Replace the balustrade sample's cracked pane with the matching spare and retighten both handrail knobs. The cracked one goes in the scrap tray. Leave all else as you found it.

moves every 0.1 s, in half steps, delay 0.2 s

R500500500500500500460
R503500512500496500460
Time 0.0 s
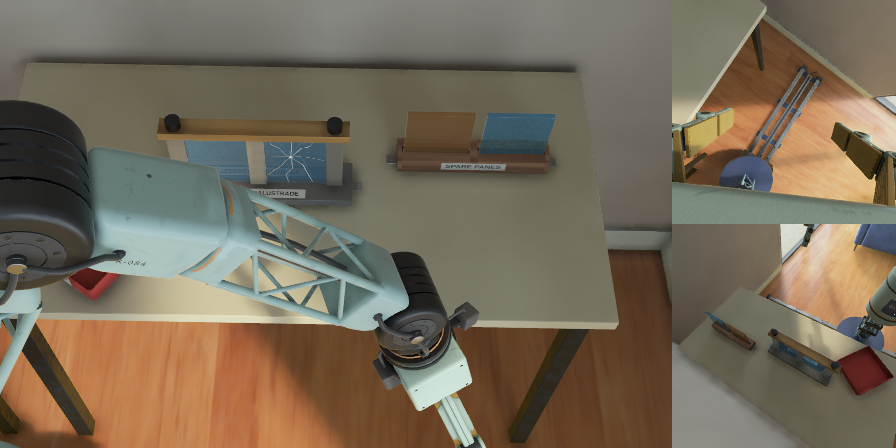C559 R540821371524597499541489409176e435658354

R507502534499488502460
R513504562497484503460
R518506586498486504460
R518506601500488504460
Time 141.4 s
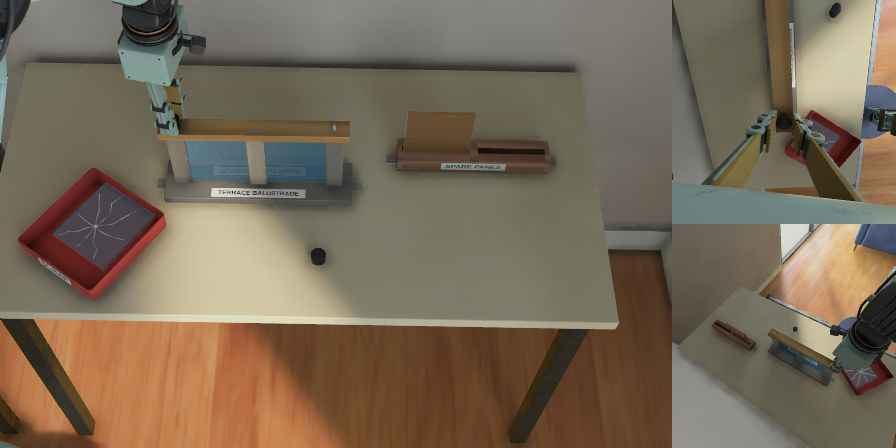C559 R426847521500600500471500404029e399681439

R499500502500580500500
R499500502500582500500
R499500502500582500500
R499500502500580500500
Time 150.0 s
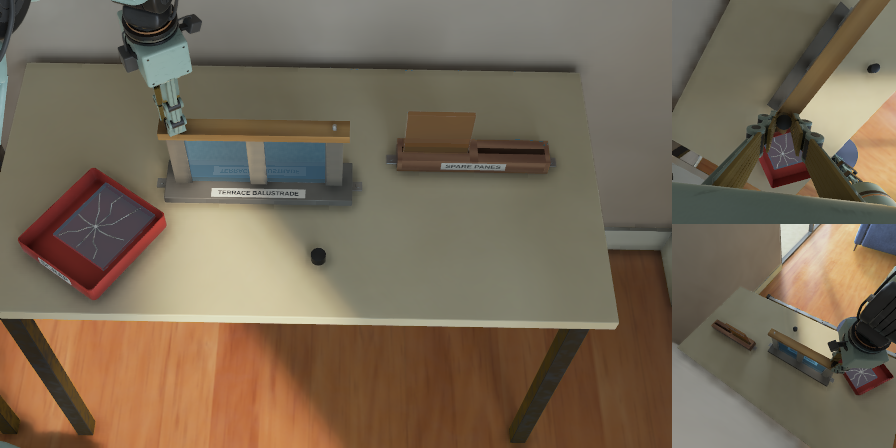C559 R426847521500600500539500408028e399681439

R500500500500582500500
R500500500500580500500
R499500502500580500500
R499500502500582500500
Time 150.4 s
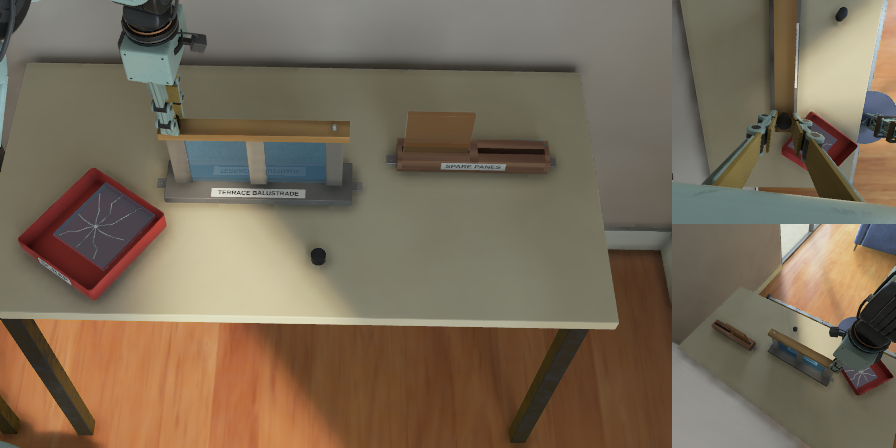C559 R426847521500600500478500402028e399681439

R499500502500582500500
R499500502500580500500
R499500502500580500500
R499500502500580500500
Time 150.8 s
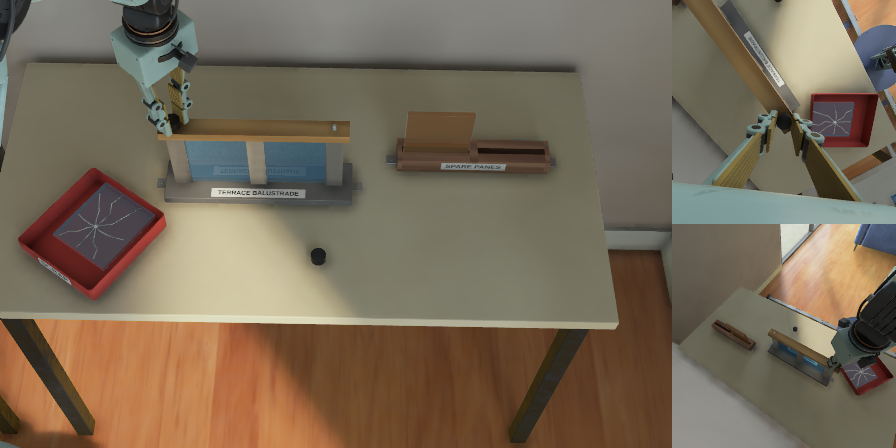C559 R426847521500600500425500433028e399681439

R499500502500580500500
R499500502500580500500
R499500502500580500500
R499500502500582500500
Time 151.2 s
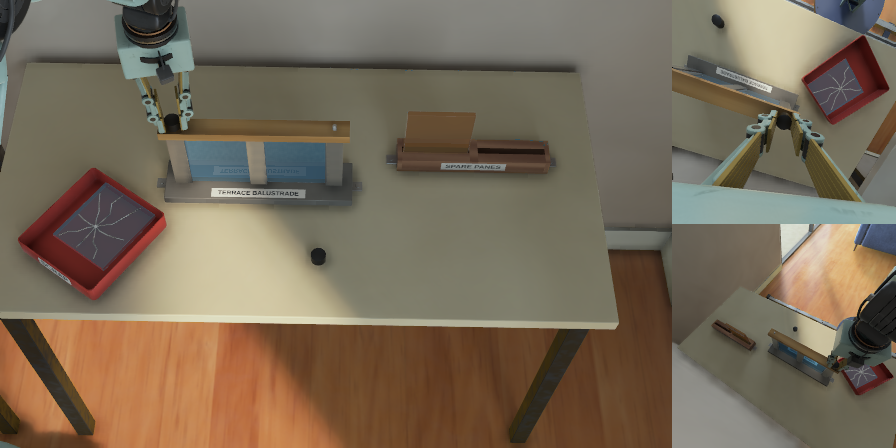C559 R426847521500600500401500489028e399681439

R499500502500582500500
R499500502500580500500
R501500503500580500500
R501500503500580500500
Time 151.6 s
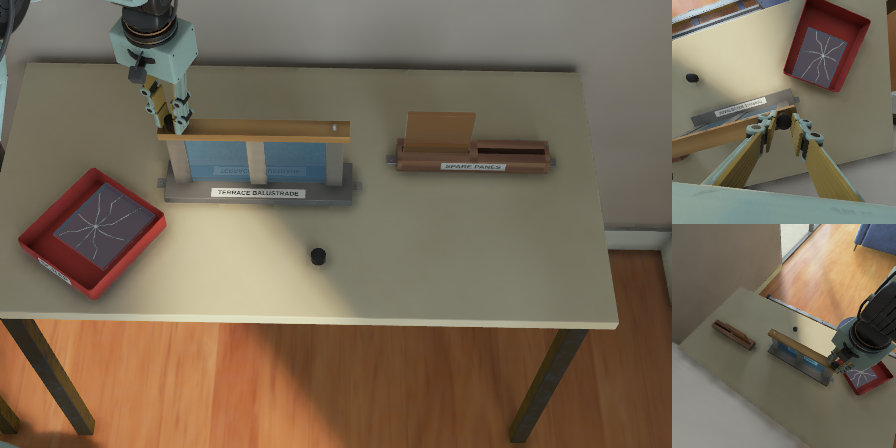C559 R426847521500600500413500549028e399681439

R501500503500580500500
R499500502500580500500
R499500502500580500500
R502500501500582500500
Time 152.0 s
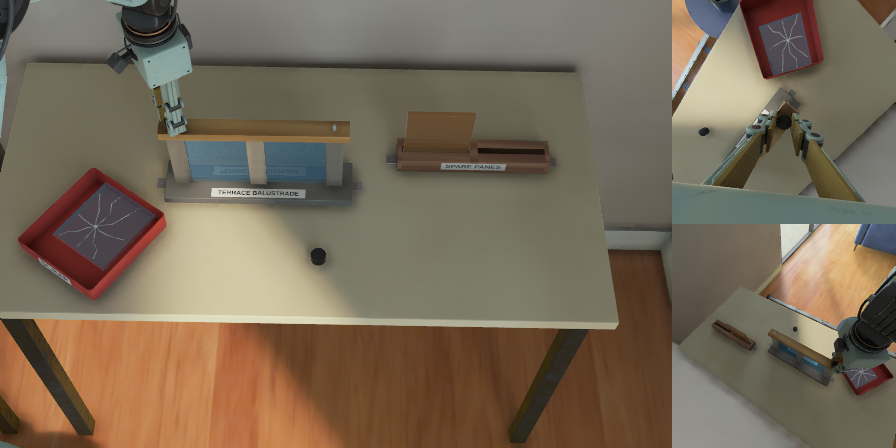C559 R426847521500600500457500590028e399681439

R502500501500582500500
R502500501500580500500
R500500500500580500500
R500500500500582500500
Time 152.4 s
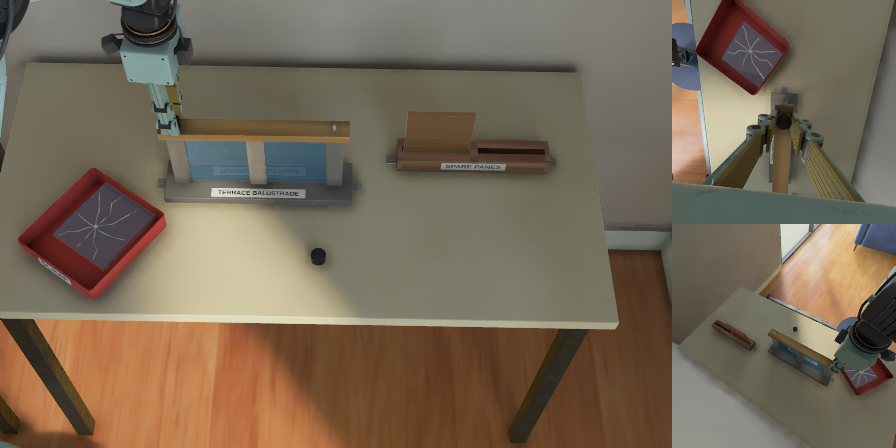C559 R426847521500600500518500598028e399681439

R500500500500580500500
R502500501500580500500
R500500500500582500500
R500500500500580500500
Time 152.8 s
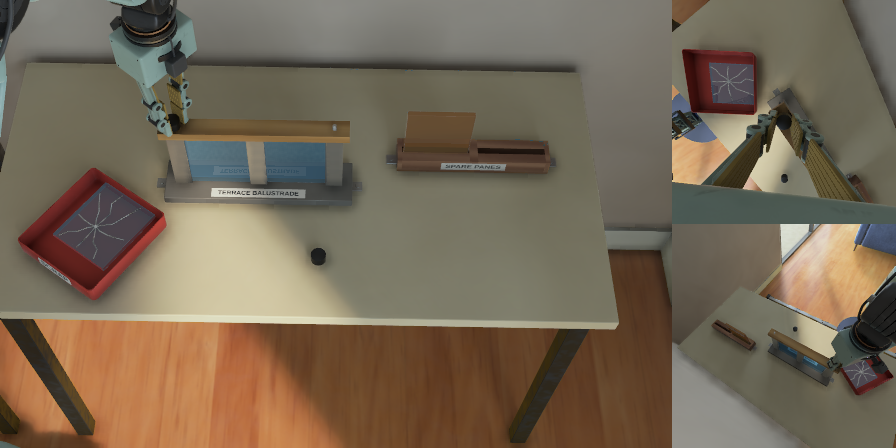C559 R426847521500600500572500570028e399681439

R500500500500580500500
R500500500500582500500
R500500500500572500500
R500500500500540500500
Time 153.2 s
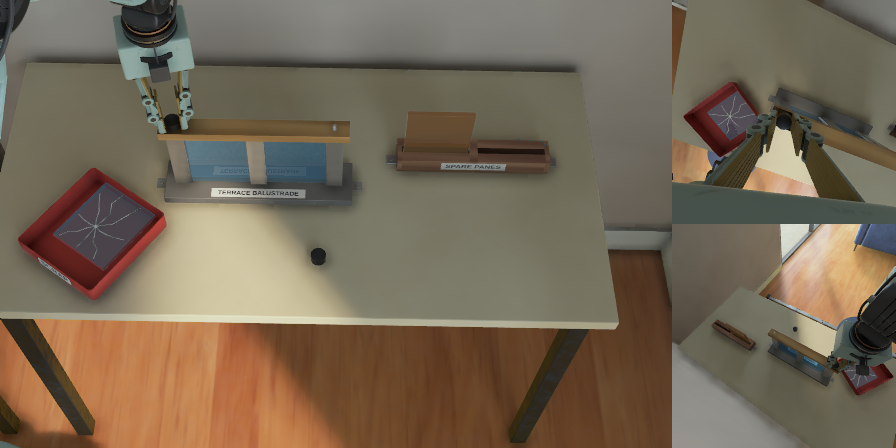C559 R426847521500600500599500515028e399681440

hold
hold
R500500500500500500510
hold
hold
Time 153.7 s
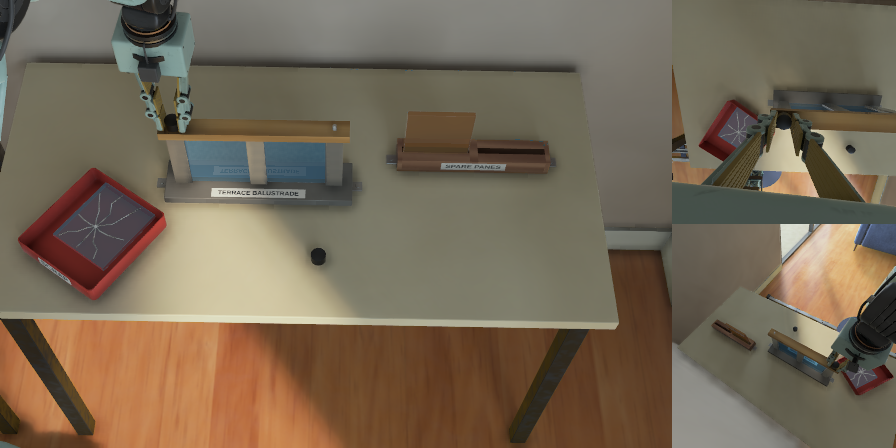C559 R426847521500600500599500489028e399681440

hold
R500500500500498500500
R500500500500474500500
R500500500500442500500
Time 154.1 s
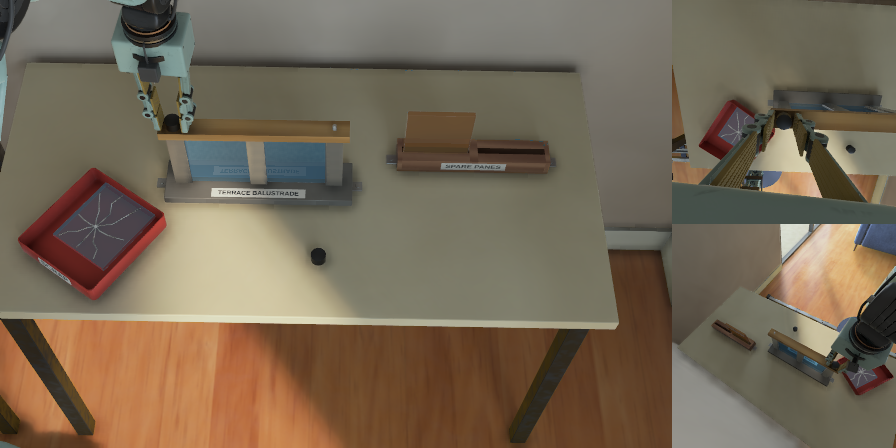C559 R426847521500600500599500489038e399681440

R500500500500424500500
R500500500500418500500
R500500500500418500500
R500500500500420500500
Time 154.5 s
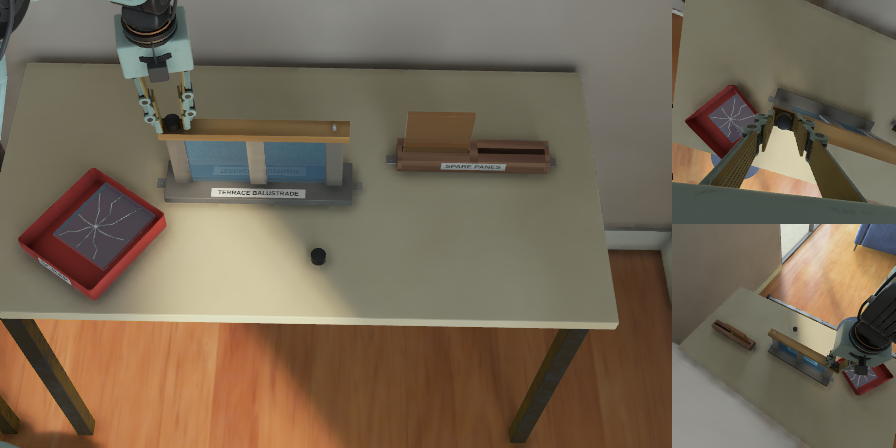C559 R426847521500600500597500526038e399681440

R500498500499420502500
R500498500499418502500
R500500500500420500500
R500500500500420500500
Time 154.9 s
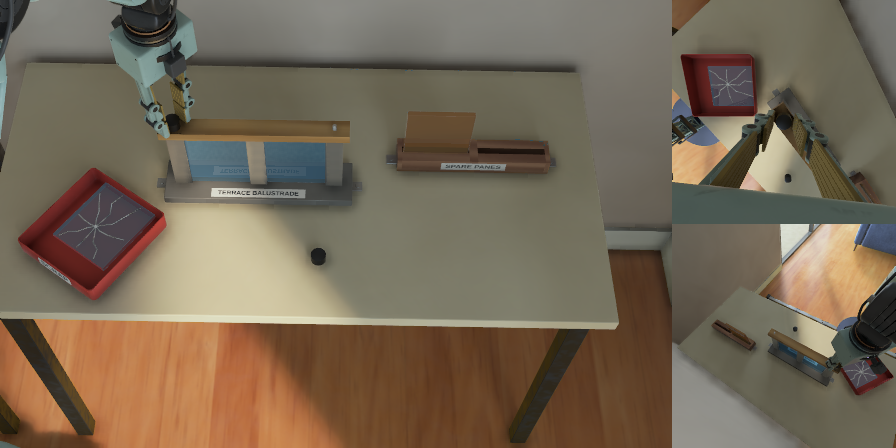C559 R426847521500600500564500577038e399681439

R500500500500420500500
R500500500500420500500
R500500500500418500500
R500500500500418500500
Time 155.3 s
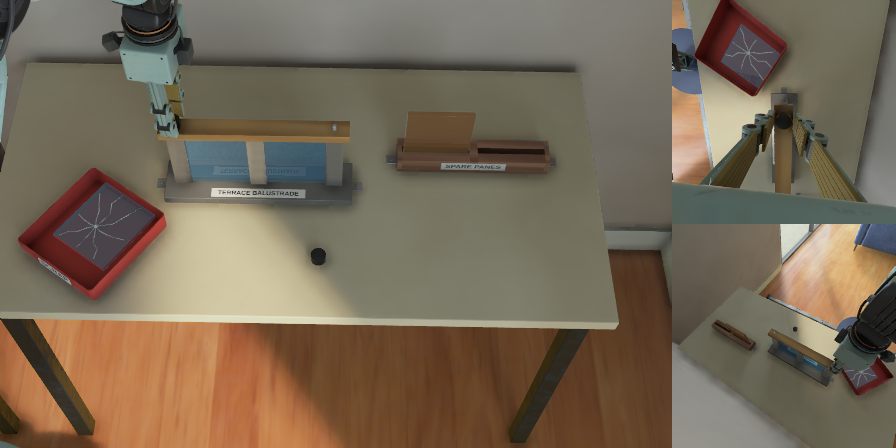C559 R426847521500600500507500600038e399681439

R500500500500420500500
R500500500500420500500
R500500500500420500500
R500500500500420500500
